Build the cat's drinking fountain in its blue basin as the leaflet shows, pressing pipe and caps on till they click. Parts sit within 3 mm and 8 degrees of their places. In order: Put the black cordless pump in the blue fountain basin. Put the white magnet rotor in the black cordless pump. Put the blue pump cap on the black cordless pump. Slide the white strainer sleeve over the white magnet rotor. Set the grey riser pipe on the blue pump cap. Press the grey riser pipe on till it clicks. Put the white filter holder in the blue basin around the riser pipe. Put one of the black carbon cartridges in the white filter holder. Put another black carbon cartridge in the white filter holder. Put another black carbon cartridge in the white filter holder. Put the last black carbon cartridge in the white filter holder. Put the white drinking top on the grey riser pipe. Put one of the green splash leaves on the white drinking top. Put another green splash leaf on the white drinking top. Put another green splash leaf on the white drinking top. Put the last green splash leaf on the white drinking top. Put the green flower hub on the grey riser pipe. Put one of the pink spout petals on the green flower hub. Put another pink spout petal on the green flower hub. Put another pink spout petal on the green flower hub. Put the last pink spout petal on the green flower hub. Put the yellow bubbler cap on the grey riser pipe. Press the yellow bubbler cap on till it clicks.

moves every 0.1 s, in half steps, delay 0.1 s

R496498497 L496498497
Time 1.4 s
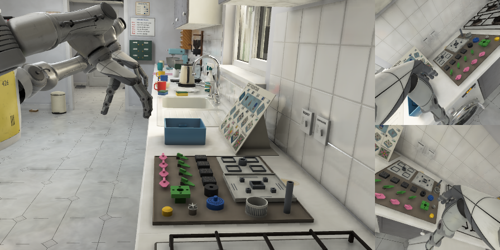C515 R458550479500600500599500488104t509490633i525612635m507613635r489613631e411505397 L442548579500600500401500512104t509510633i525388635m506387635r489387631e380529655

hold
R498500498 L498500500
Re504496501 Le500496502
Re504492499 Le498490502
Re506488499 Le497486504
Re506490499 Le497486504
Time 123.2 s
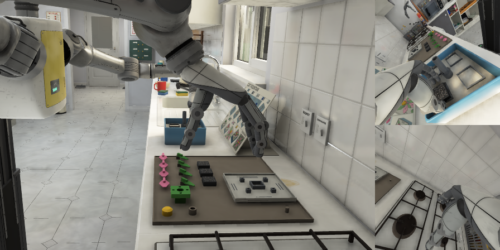C515 R515543388500600500600500491104t509490633i525612635m506613635r489613631e409479359 L508599650501600500491500600058t513484634i526410635m507409635r489455566e429537647

Lt498514499r500502504
Lt498514499
Lt498514499
Lt498515499
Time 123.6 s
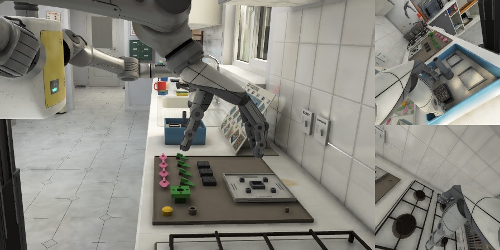C515 R515543388500600500600500491104t509490633i525612635m506613635r489613631e409479359 L508598649501600500491500600062t512487634i526409635m507408635r489457571e429537647

L497500510t498515499
Lt497516499
hold
L495498509t497517499
L495494509
L494474511e503482505
L495450509t498516498e499470510
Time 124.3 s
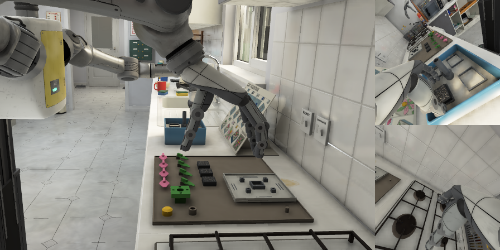C515 R516543388500600500600500492104t509490633i525612635m506613635r489613631e409479359 L508596649500600500491500600065t512490634i526409635m507408635r489457571e428536648

L497422495500494500500
L498410471500484500500t499506498
L504428432500470500500t501491501
L505456396498456500500t502488501
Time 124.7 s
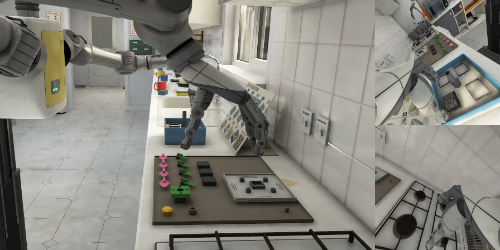C515 R515542389500600500600500492104t509490633i525612635m506613635r489613631e409479360 L509580643501600501479499598075t511500633i526409635m507408635r489457571e422529653

L506484376498448500500
L508502372498446500500t501495500e468504512
L508516372498448500500
L508520374498448498500
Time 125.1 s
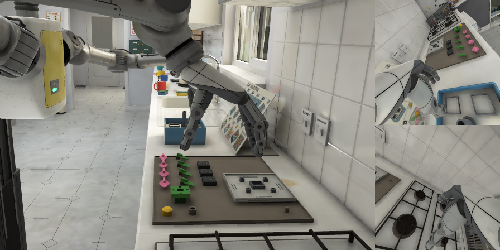C515 R515543388500600500600500491104t509490633i525612635m506613635r489613631e409479360 L511580617499600502444498583065t512490633i526409635m507408635r489457571e415529656

L508522372496448497500
L507520370496448497500
L507520370498448498500
L509518370499448496500e553594439
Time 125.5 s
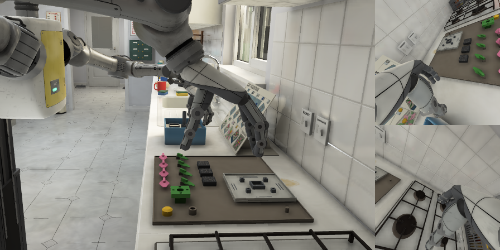C515 R515543388500600500600500492104t509490633i525612635m506613635r489613631e409479360 L513585590499600501417498556065t512490633i526409635m507408635r489457571e419540651

L511522370499448496500
L510524374500448498500
L510530376500448498500
L508540378500448498500
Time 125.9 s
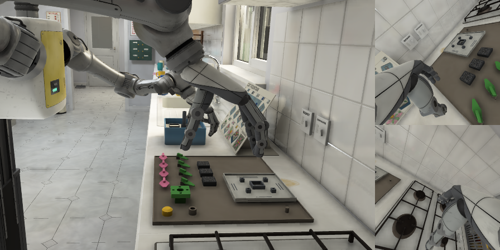C515 R515543388500600500600500491104t509490633i525612635m506613635r489613631e409480360 L516590563499600500402500520065t512490633i526409635m507408635r489457571e433560632

L505552394502452498500
L504560414502460500500
L502558448502476500500
L499550478
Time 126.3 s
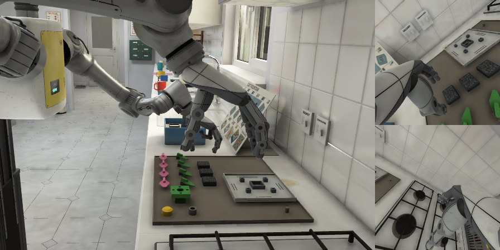C515 R516543388500600500600500491104t509490633i525612635m506613635r489613631e409480360 L518602545499600500400499491065t512490633i526409635m507408635r489457571e440573612

L499530496500498498500
hold
hold
hold
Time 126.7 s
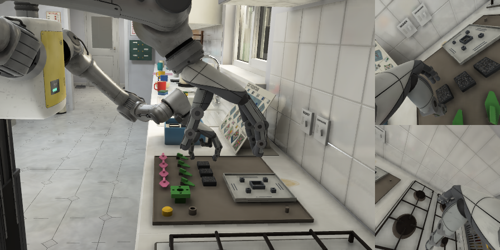C515 R515543388500600500600500492104t509490633i525612635m506613635r489613631e409479360 L518606544500600500400500491065t512490633i526409635m507408635r489457571e439575610

L498508500t500497500i500502500m500502500
L498518500t501494500i500506500m500505500e498500502
L496522501t501491500i500509500m500508500
L497520504t502490501i500510500m500510500
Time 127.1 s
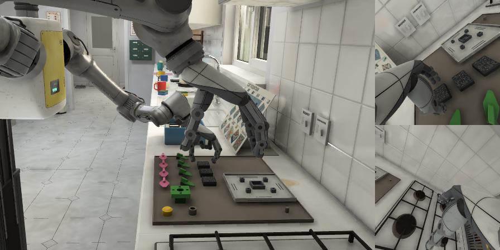C515 R515543388500600500600500491104t509490633i525612635m506613635r489613631e409479359 L518609544500600501400500491054t513484633i526415635m507413635r489457571e438575610

L498516502t502490501m500511500
L498510502t500497500i500504500m500505500
Lt500501500i500499500m500501500
Lt501486497i499507499m499506498r500500499
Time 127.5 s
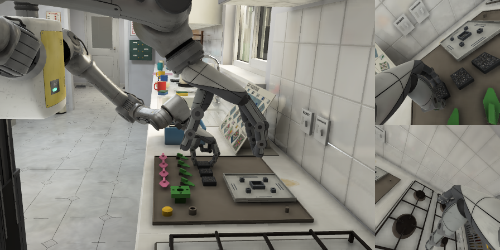C515 R515543388500600500600500492104t509490633i525612635m506613635r489613631e409479360 L518611544500600500400500491042t514479634i526420635m507420636r489457571e438576610

Lt503470492i498514497m499514495r500500497
Lt504460486i498520495m499519493
Lt504462486r500500497
Lt504461486i498521495m500521493r500500497
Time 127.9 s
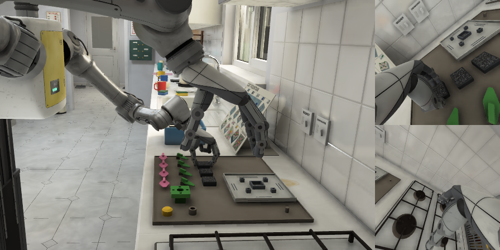C515 R515543388500600500600500492104t509490633i525612635m506613635r489613631e409479360 L518612544500600500400500491038t514475634i525422635m506421635r489457568e437576610

Lt503463487i498520495m500520493r500500497
Lt503466488i498519495m499518494r500500497
Lt502471491i499515496m499515495r500499497
L497498504t501476493i499512497m499512496r500499497
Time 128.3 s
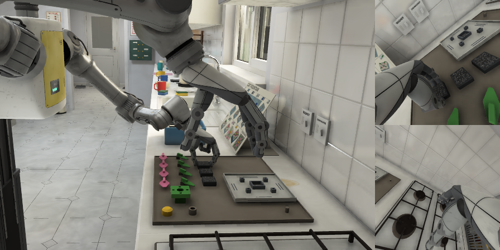C515 R515543388500600500600500492104t509490633i525612635m506613635r489613631e409479360 L518612544500600500400500491038t514476634i526422635m507422635r489456564e438576610

Lt501480495i499510498m500511497
Lt501481496m499510498r500499498
Lt501482496i499509499m499509498
Lt501480495i499509498m499510497r500499499
L497488504500502500500t501478495i499510498m500511497r499498499
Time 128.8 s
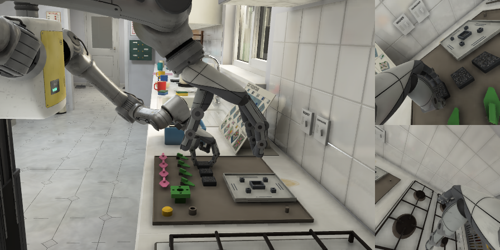C515 R515543388500600500600500492104t509490633i525612635m506613635r489613631e409479360 L518611544500600500400500491039t514477634i526422635m506422635r489455561e437576610

L497466510500504500500t501476494i499511497
L490446529500514500500t501474493i499513497m500513496
L479438560502530502500t501474493
L471438587502542502500t502473493
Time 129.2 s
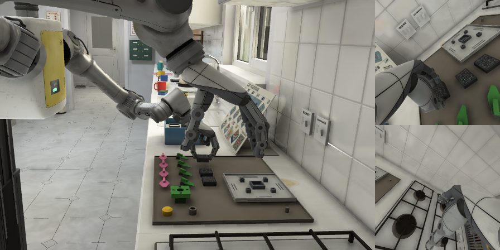C515 R516543388500600500600500492104t509490633i525612635m506613635r489613631e409479360 L516602550499600501400499502038t514477634i526422635m507422635r488453560e437571619

L466442606502546502500t502474493e454418619
L465448614502548502500t501474493
L465452616501550504500t501474493
L463456616504550503500t501475493i498512497
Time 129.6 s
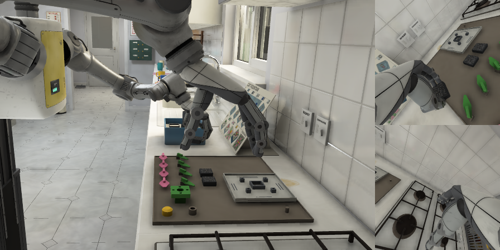C515 R515543389500600500600500492104t509490633i525612635m506613635r489613631e409479360 L509591573499600504407497536038t514477634i526422635m507422635r488453560e425552643

L463458616504548503500t501475493m499512496
L463460618502548502500t501475493
L464458620502548502500t502474493m499513496
L464458620502548500500t502474493
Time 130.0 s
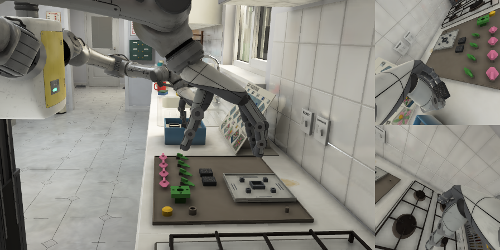C515 R515543388500600500600500492104t509490633i525612635m506613635r489613631e409480359 L501583597500600507426495567038t514477634i526422635m507422635r488453560e410528658

L465460618504548501500t502474493i499513497
L463460618504548501500t501474493
L463460616504548501500t501474493
L463466618502550500500t501474493
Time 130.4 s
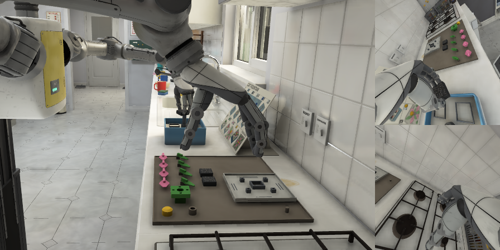C515 R515543389500600500600500492104t509490633i525612635m506613635r489613631e409480360 L494575622504599510454493588038t514477634i526422635m507422635r488453560e400512662

L462476620504550501500t501474493i498512497
L464502612504544501500t501475493
L468538598504538501500t501475493
L476574569502526502500t501474493
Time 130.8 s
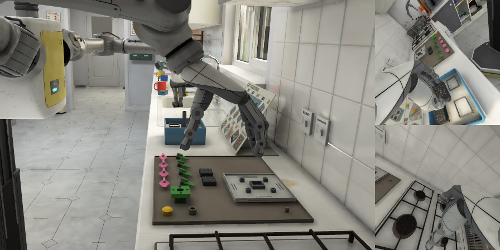C515 R515543389500600500600500492104t509490633i525612635m506613635r489613631e409480360 L487576645508599509485492599038t514477634i525422635m507422635r488453560e397512663

L489594533502512502500t501474493
L495592507t501474493
L496570499t501474493
L496542497t501474493
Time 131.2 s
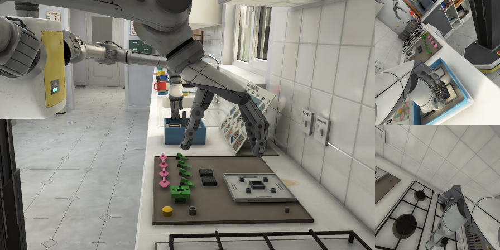C515 R516543389500600500600500492104t509490633i525612635m506613635r489613631e409480360 L486594649507599509490492599038t514477634i525422635m507422635r488453560e399522662

Lt501474493
Lt501474493
Lt501474493
Lt501474493
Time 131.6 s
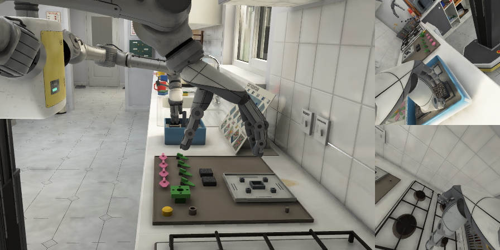C515 R515543389500600500600500492104t509490633i525612635m506613635r489613631e409480360 L486596649507599510490491599038t514477634i525422635m507422635r488453560e400523661

L498502500500500498500t501474493
L496508499501500496500t501474493
L494510499t500474493
L494506499t500474493
L495502495t500474493
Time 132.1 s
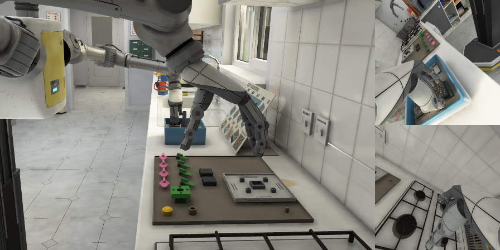C515 R515543389500600500600500492104t509490633i525612635m506613635r489613631e409480360 L485598649509599510490491599038t514477634i525422635m507422635r488453560e399524661

L493500491t500474493
L493500493498500502500t500474493
L496502499493500505500t500474493
L502504502489500508500t500474493
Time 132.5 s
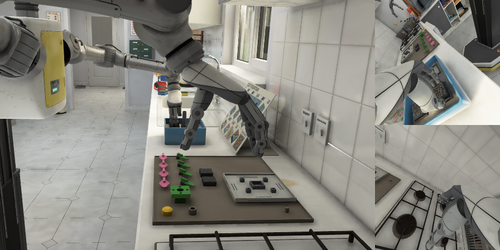C515 R515543389500600500600500492104t509490633i525612635m506613635r489613631e409480360 L485598648508599509490492599038t514477634i525422635m507422635r488453560e399524661

L505504505486500510500t500474493
L505504505489500508500t500474493
Lt500474493
Lt500474493
